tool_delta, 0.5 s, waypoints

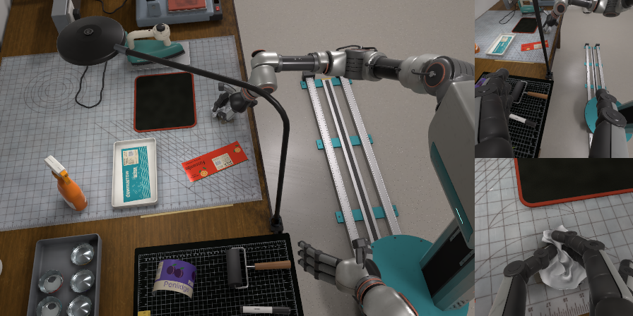R -80 1264 1050, -62 78 10, 4 -9 100, 2, tips 0 -3 141, 23 6 145, 0 16 144, -23 104 128. L 199 986 421, -27 55 79, 96 12 24, 126, tips 0 76 145, 23 -74 147, 0 -74 147, -23 -74 147. Camera 1281, -2 83 56, 100 2 0

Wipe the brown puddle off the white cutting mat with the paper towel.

R516477512500500500498t500509494i500498499m500484493r500500500 L500499500
